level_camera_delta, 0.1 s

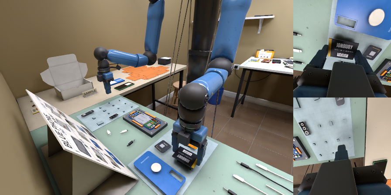R -253 351 790, 0 100 0, -71 0 70, 0. L 118 407 352, 0 100 0, -76 0 66, 79. Base. Camera 1252, -3 46 89, 100 6 0

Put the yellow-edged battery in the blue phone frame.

R500500500 L484497526500501500494 B500500500
